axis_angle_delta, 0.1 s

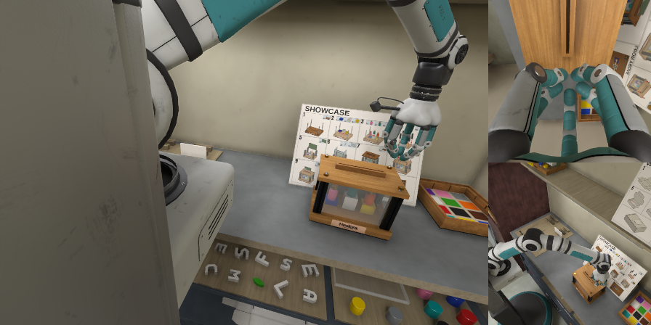R 536 -481 243, 1 0 -100, 55 -84 1, 19, tips 0 -18 146, 16 -6 146, 10 14 146, -10 14 146, -17 -6 147. Base. Camera -133 -192 486, 86 20 -46, 25 -97 6

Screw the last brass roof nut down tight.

position: -1.2 0.1 -0.1; rotation: 0.01 0.01 1.00 25.2; gripper: 1.9; thumb: 0.0 0.1 0.0; index: 0.0 0.0 0.0; middle: 0.0 0.0 0.0; ring: 0.0 0.0 0.0; little: 0.0 0.0 0.0
